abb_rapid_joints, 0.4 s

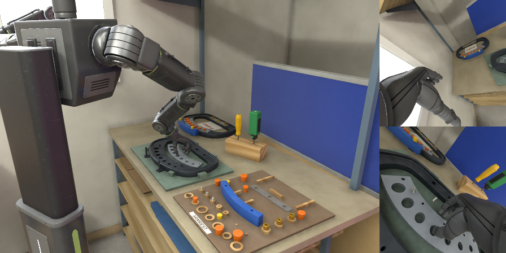R joints 62 13 -117 73 29 -68 124, 509 -79 31, 0 0 -100, 87 -49 0, 29, tips 13 19 105, 20 60 105, 5 60 106, -8 34 56, -18 32 50. L joints -66 79 94 128 86 -81 27, 383 402 488, 0 0 -100, -100 0 0, 81, tips 13 10 103, 18 -89 104, 3 -90 105, -11 -90 102, -24 -88 86. Torso joints 890. Base. Camera -530 -805 609, 79 52 -33, 54 -84 -2
T_ROB_R: MoveAbsJ [61.8,12.9,-117.4,73.5,28.5,-68.3,124.4], vmax, fine, tool0;
T_ROB_R: g_MoveTo 28.6;
T_ROB_R: Set_thumb [12.6,18.7,104.6];
T_ROB_R: Set_index [19.6,59.7,105.1];
T_ROB_R: Set_middle [5.2,60.0,105.5];
T_ROB_R: Set_ring [-8.5,33.8,55.9];
T_ROB_R: Set_little [-18.3,32.5,49.6];
T_ROB_L: MoveAbsJ [-66.3,78.5,94.2,128.0,86.5,-81.0,26.9], vmax, fine, tool0;
T_ROB_L: g_MoveTo 80.6;
T_ROB_L: Set_thumb [12.7,10.4,103.3];
T_ROB_L: Set_index [17.7,-89.1,104.2];
T_ROB_L: Set_middle [3.3,-89.5,105.2];
T_ROB_L: Set_ring [-10.5,-90.1,102.1];
T_ROB_L: Set_little [-23.6,-87.9,85.7];
Set_torso [890.2];
Set_base [0.0,0.0,0.0];

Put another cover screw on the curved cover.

T_ROB_R: MoveAbsJ [60.9,12.2,-117.5,71.7,28.2,-67.4,124.4], vmax, fine, tool0;
T_ROB_R: g_MoveTo 29.1;
T_ROB_R: Set_thumb [12.7,18.1,105.0];
T_ROB_R: Set_index [19.6,59.7,105.5];
T_ROB_R: Set_middle [5.2,59.9,105.6];
T_ROB_R: Set_ring [-8.5,33.8,55.5];
T_ROB_R: Set_little [-18.0,32.5,49.6];
Set_base [-0.1,-0.1,0.0];
